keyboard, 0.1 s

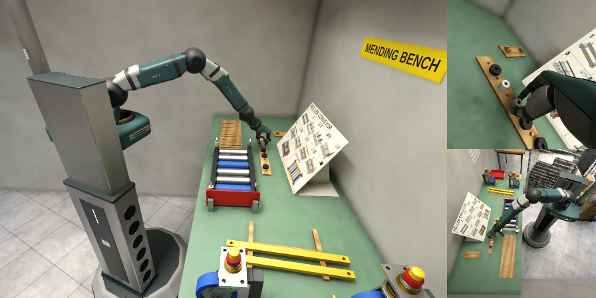R 234 622 1091, 4 100 1, 95 -4 32, 7, tips 15 32 125, 15 64 126, 6 44 74. Base. Camera 654, 1 52 86, 100 -2 0

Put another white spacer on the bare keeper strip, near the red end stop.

> x7 thumb 1 5 -2 index 1 -3 -2 middle 0 0 -3
